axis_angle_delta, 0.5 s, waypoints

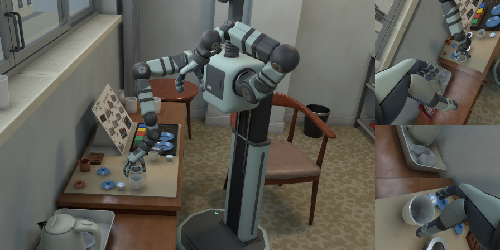R 457 -112 716, 0 -1 -100, 100 2 0, 77, tips 12 -5 105, 20 84 106, 5 84 105, -8 34 55. L 333 158 1200, -12 13 -98, -64 75 17, 70, tips 13 2 105, 17 -81 105, 3 -81 105, -11 -81 102. Base. Camera 1013 1326 1678, -45 -79 -42, -88 48 4

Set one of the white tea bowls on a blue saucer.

right position: -0.1 0.8 -1.3; rotation: 0.98 -0.20 0.01 0.7; gripper: 7.7; thumb: 0.0 0.0 0.0; index: 0.0 0.0 0.0; middle: 0.0 0.0 0.0; ring: 0.0 0.0 0.0
left position: 0.0 0.0 0.0; gripper: 7.1; thumb: 0.0 0.1 0.0; index: 0.0 0.0 0.0; middle: 0.0 0.0 0.0; ring: 0.0 0.0 0.0
base: 0.0 0.0 0.0
